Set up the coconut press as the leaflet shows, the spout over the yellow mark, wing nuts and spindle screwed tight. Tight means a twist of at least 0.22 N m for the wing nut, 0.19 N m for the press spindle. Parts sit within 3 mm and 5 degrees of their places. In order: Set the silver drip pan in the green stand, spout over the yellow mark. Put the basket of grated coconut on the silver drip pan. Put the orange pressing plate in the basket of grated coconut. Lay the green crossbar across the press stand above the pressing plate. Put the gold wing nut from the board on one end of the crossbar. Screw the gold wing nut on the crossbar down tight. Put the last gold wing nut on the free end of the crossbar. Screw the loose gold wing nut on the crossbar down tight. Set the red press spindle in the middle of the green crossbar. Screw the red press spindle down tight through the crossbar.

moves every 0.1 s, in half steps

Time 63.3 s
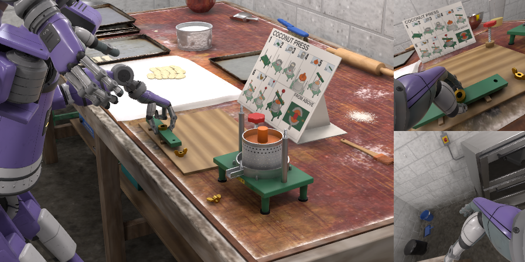C524 R461590519573561529509534406096t515488623i521606624m504606625r487607622e358589528 L468713741510596474407500462030t515476624i524431625m507431625r490459560e372676718

hold
Lr500499498
L501494502
L501488502
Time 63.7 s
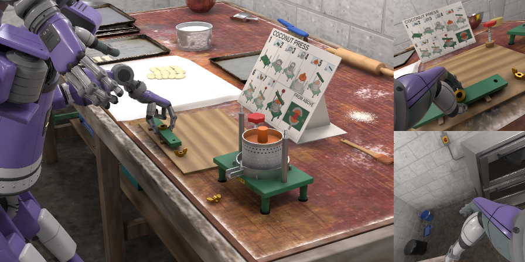C524 R461590519573561529509534406096t515488623i521606624m504606625r487607622e358589528 L468713742510596474407500462030t515476624i524431625m507431625r490458557e372676718

L502472499r500499498
L504456499
L506440498500498500500
L506428498500496500500
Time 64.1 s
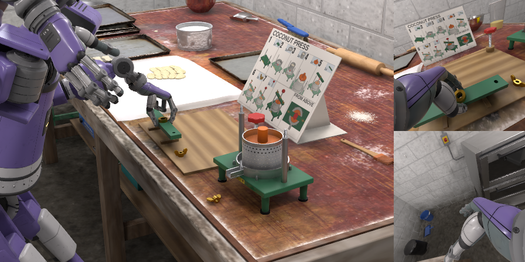C524 R461590520573561529509534406096t515488623i521606624m504606625r487607622e358589528 L469704741510596474408500461030t515476624i524431625m507431625r490458556e372675721

L510410498500496500500
L514404497500496500500
L519404495500496500500
L523404494500494500500
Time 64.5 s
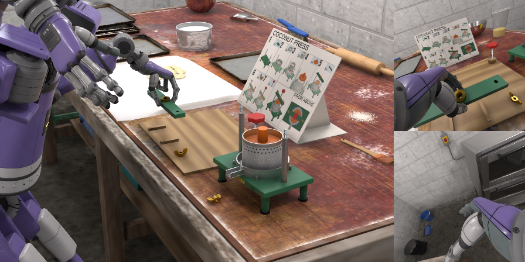C524 R461590520573561529509534406096t515488623i521606624m504606625r487607622e358589528 L472686740511596475409500459030t515476624i524431625m507431625r490458556e376672728

L527406492500494500500
L529412492500496500500e558480549
L535414491500496500500e566474552
L541412489500496500500e570462557
